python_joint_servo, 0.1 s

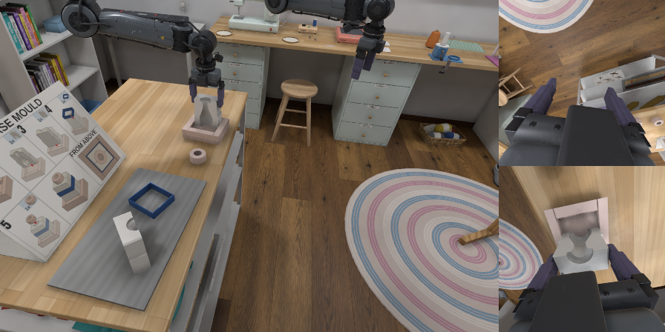R joints -23 22 -47 114 22 -82 96, 175 -94 968, 0 0 -100, -92 -40 0, 94. L joints 26 2 4 73 0 -100 -5, 577 290 1091, 0 0 -100, 0 -100 0, 94. Torso joints 717. Base. Camera 902 -793 1526, -45 61 -66, 78 63 5
right.servo_j([-0.395, 0.377, -0.823, 1.983, 0.378, -1.434, 1.671])
right.gripper.move(0.094)
left.servo_j([0.456, 0.036, 0.071, 1.283, 0.003, -1.740, -0.082])
left.gripper.move(0.094)
torso.move(0.717)
base.move(0.000, 0.000, 0.000)

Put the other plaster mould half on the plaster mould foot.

right.servo_j([-0.380, 0.400, -0.849, 2.025, 0.393, -1.472, 1.684])
